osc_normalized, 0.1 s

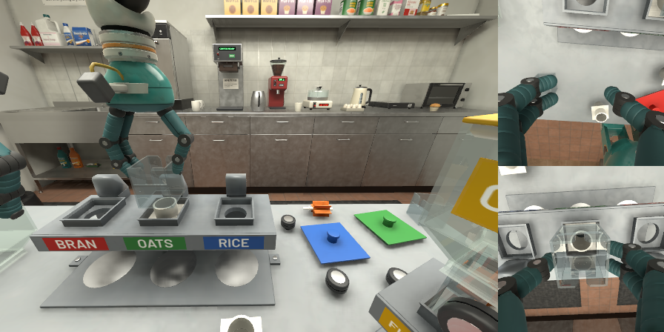R 471 153 228, 0 1 -100, -1 100 1, 53, tips 0 -35 145, 12 35 147, -12 35 147. L 351 283 235, 1 1 -100, 3 -100 -1, 53, tips 0 36 146, 12 -35 146, -12 -35 147. Base. Head 0 23. Camera 201 0 341, 92 0 -39, 0 -100 0

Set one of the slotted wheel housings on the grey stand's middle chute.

[0.000, -0.002, -0.007, 0.000, 0.000, 0.000, 0.40, 0.000, 0.000, 0.000, 0.000, 0.000, 0.000, 0.000, 0.000, 0.000, 0.000, 0.000, 0.000, 0.000, 0.000, 0.000, 0.16, 0.000, 0.000, 0.000, 0.000, 0.000, 0.000, 0.000, 0.000, 0.000, 0.000, 0.000, 0.000, 0.000, 0.000]
